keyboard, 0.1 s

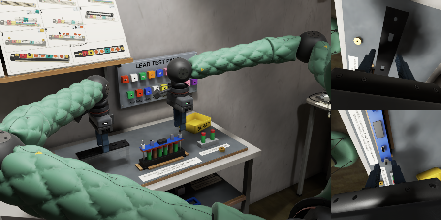R 39 513 1079, 0 100 0, -49 0 87, 27. L -231 539 985, 0 100 0, -49 0 87, 50. Camera 656, -1 39 92, 100 3 0

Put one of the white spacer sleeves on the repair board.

L> r2
